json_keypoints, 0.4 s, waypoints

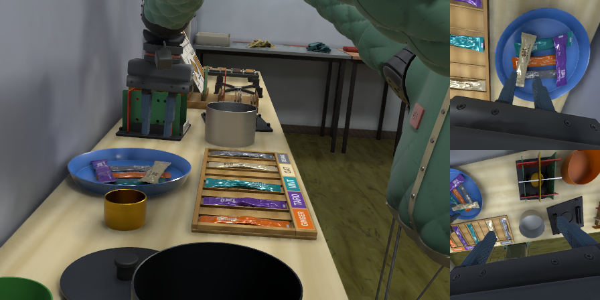R 614 -293 309, 0 0 -100, 0 -100 0, 110. L 649 -8 94, 5 4 -100, 99 -14 4, 29. Camera 579 915 328, -6 -96 -28, -100 4 6
{"right": {"points": [614.0, -293.4, 429.2, 613.7, -228.3, 309.2, 613.6, -358.3, 309.1]}, "left": {"points": [643.9, -12.6, 214.2, 673.6, -11.6, 95.4, 625.3, -4.9, 93.4]}}

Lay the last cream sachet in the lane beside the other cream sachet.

{"right": {"points": [613.8, -292.9, 429.6, 613.4, -227.7, 309.7, 613.4, -357.7, 309.6]}, "left": {"points": [648.1, -18.4, 212.8, 678.0, -16.3, 94.1, 629.6, -10.7, 92.0]}}
